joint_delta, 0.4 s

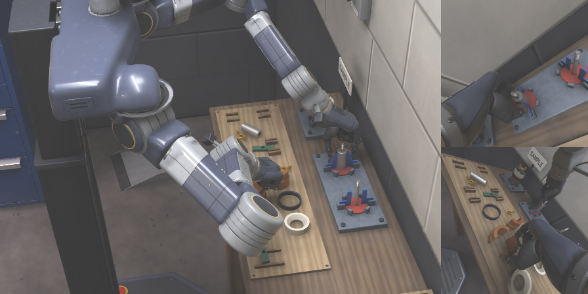R joints 50 71 -128 124 16 -50 71, 335 -64 46, -4 6 -100, 82 57 0, 23, tips 15 21 124, 15 73 125, 7 45 63, -10 41 57, -22 41 51. L joints 16 85 -115 80 49 -52 88, 569 30 59, -3 -6 -100, -100 1 3, 23, tips 15 -20 124, 14 -72 125, 7 -45 63, -10 -43 56, -22 -42 51. Torso joints 606. Base. Camera 112 -1357 1299, 8 76 -64, 99 -14 -5

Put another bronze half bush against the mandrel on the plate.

R500500501501500499500485t503531490i504470490m500500500r499503499l500501500 L500500500501499499501487t500501500i500500500m500500500r500501500l500500500 B500500500
